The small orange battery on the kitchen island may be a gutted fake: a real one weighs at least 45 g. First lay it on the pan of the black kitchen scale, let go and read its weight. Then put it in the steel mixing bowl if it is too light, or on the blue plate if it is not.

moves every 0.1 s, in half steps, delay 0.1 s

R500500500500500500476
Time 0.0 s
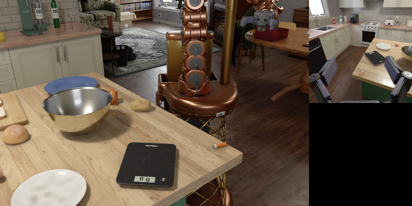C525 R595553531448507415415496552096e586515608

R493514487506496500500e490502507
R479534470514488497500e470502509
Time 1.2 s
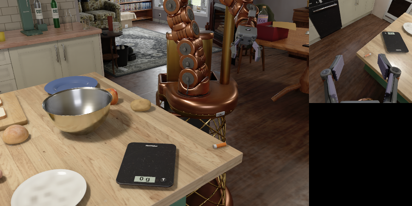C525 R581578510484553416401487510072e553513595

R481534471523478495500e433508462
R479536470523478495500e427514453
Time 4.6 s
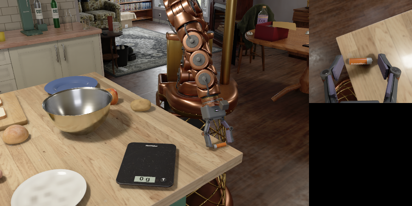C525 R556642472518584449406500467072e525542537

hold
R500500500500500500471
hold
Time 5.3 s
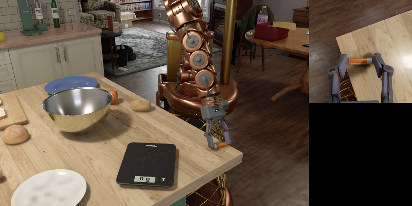C525 R556642472518584449406500467050e525542537

hold
hold
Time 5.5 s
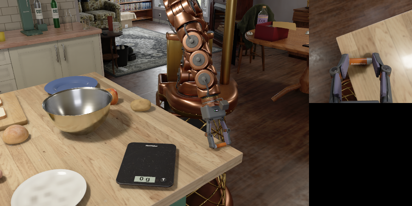C525 R556642472518584449406500467050e525542537

R493488496500502500500
R485466493500502500490
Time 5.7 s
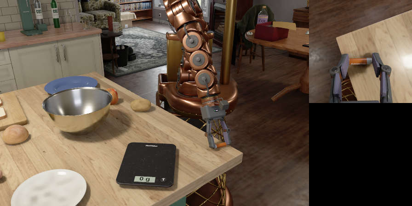C525 R556642472518584449405500467049e524541537

R466454485500508500500
R441454476500520500500
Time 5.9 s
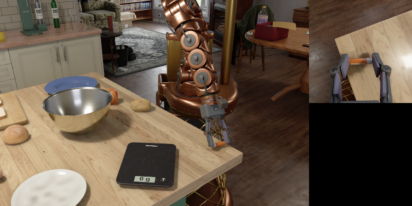C525 R553637471517584449405500468049e518543540

R417462466500532500500
R405470459499538501500
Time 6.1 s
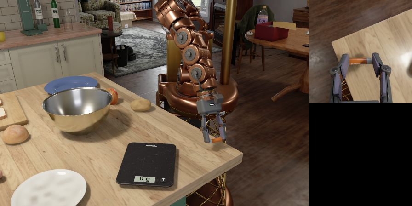C525 R547633468513584448403501476049e513542542

R400482457500538503500
R398488454499540501500
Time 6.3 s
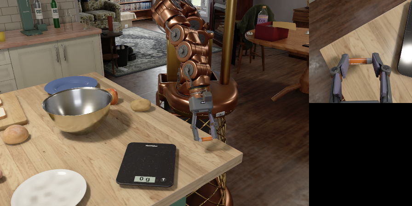C525 R537631464506584447401501489049e511542542

R396492456499540501500
R396494458499540504500e493502476
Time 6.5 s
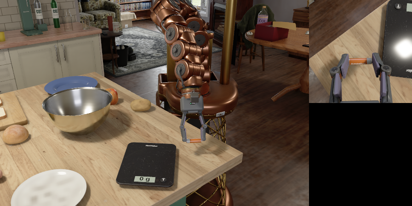C525 R526630460500585447400502503049e510542540

R399494458499538504500
R406498460497536503500
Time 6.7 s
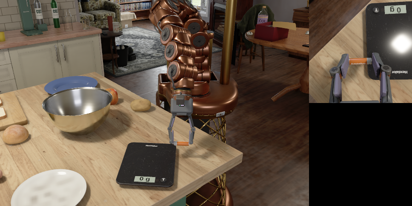C525 R516630456492585447401501516049e508544537

R413502462499530501500
R424506467500518503500
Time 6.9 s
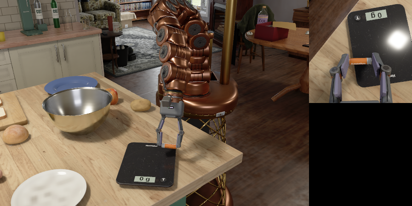C525 R506630452486585449404501528049e507545534

R438508473499508504500
R455516479
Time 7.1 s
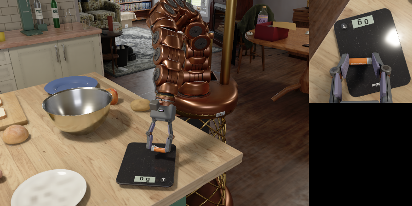C525 R501630449484585450405501532049e506546533

R469516485
hold
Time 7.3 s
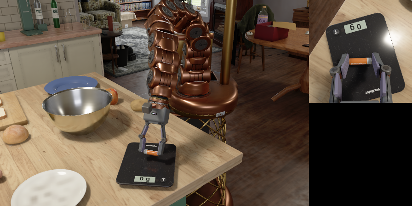C525 R495633447482584449406500533049e504549531

hold
hold
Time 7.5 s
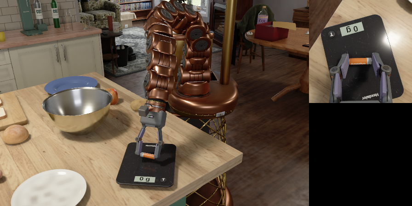C525 R494633447482584449406500533049e504550530

hold
R500510500
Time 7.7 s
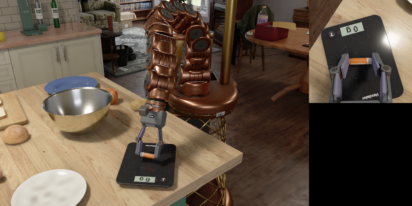C525 R494633447482584449406500533049e504549530

R500520500
R500522500
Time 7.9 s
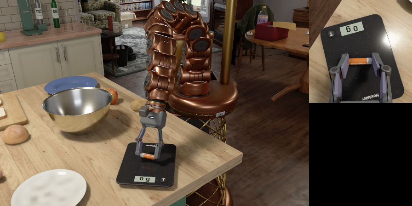C525 R494635447482584449406499533049e504550530

R499514499499500499500
hold
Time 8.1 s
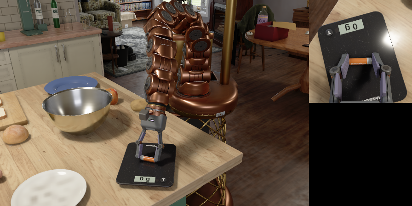C525 R494637447482584449406500533049e504551529

hold
hold
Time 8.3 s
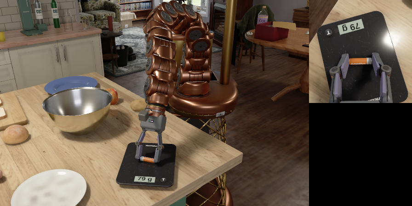C525 R494637446482584449406500533049e504551529

R500500500500500500523
hold
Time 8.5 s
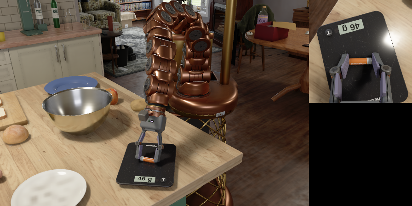C525 R494637446482584449406500533049e504551529

hold
hold
